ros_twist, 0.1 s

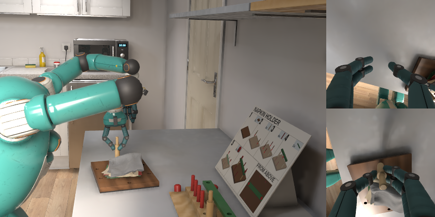R 393 74 84, 6 1 -100, 100 -1 6, 8, tips 0 -14 145, 12 13 146, -12 9 146. L 471 290 144, -1 0 -100, 26 -97 -1, 34, tips 0 26 146, 12 -25 147, -12 -25 146. Base. Camera 295 -1336 559, 19 96 -22, 98 -19 3

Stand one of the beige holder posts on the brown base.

right_twist: {linear: {x: 0.001, y: 0.000, z: -0.013}, angular: {x: 0.00, y: 0.00, z: 0.00}}
right_gripper: {position: 0.000}
right_thumb: {thumb_x: 0.000, thumb_y: 0.000, thumb_z: 0.000}
right_index: {index_x: 0.000, index_y: 0.000, index_z: 0.000}
right_middle: {middle_x: 0.000, middle_y: 0.000, middle_z: 0.000}
left_twist: {linear: {x: 0.000, y: 0.000, z: 0.000}, angular: {x: 0.00, y: 0.00, z: 0.00}}
left_gripper: {position: 0.034}
left_thumb: {thumb_x: 0.000, thumb_y: 0.000, thumb_z: 0.000}
left_index: {index_x: 0.000, index_y: 0.000, index_z: 0.000}
left_middle: {middle_x: 0.000, middle_y: 0.000, middle_z: 0.000}
cmd_vel: {linear: {x: 0.000, y: 0.000}, angular: {z: 0.00}}
